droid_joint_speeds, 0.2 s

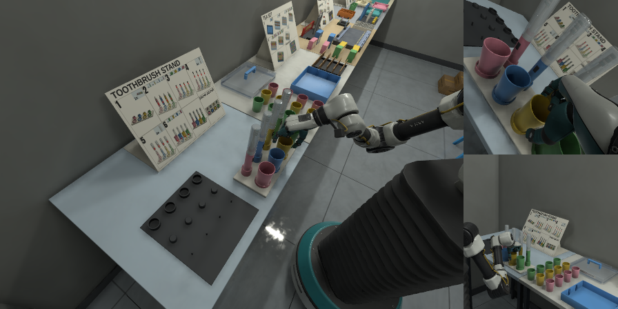R joints 6 26 130 9 -84 26, 462 -328 78, 18 -4 -98, 96 -21 19, 43, tips 15 7 124, 15 87 125, 6 44 73, -10 40 62, -22 39 56. Torso joints 286. Base. Camera 772 192 643, -14 -64 -76, -99 12 8

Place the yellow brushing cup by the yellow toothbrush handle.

[0.18, 0.12, 0.19, 0.14, -0.34, 0.08, 0.55, 0.000, 0.000, 0.000, 0.000, 0.000, 0.000, 0.000, 0.000, 0.000, 0.000, 0.000, 0.005, 0.000, 0.000, 0.000, 0.000, 0.000, 0.000, 0.00]
